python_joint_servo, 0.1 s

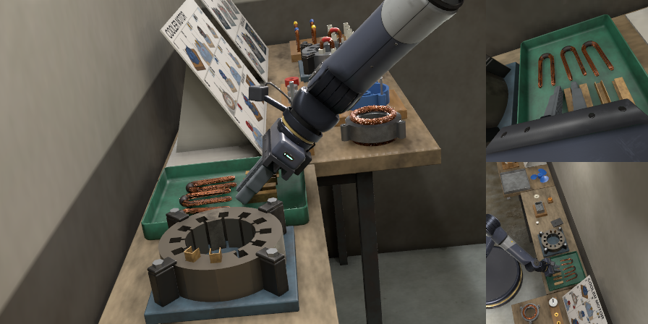R joints 14 53 76 -114 -34 -98, 695 -43 23, 60 38 -70, 54 -84 1, 19. Torso joints 469. Camera 134 687 446, 56 -74 -37, -82 -56 -14
arm.servo_j([0.249, 0.929, 1.325, -1.997, -0.599, -1.716])
arm.gripper.move(0.019)
torso.move(0.469)

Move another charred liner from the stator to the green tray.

arm.servo_j([0.247, 0.908, 1.332, -2.016, -0.603, -1.692])
